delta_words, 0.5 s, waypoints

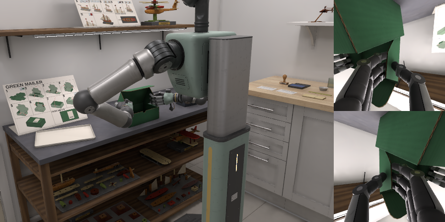R -98 491 1799, -95 7 30, -27 32 -91, 4, tips 0 -15 145, 23 13 149, 0 7 147, -23 2 144. L -261 490 1649, -20 7 98, -94 -30 -17, 0, tips 0 13 145, 23 -9 149, 0 -4 147, -23 -2 144. Base. Camera 1423, 0 31 95, 100 1 0

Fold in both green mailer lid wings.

R left 1 tipaway 0 open 40t500482499i500515498m500521499r500525502 L right 1 down 1 tipleft 1t500486494i500517492m500507497r500501501 B500500500
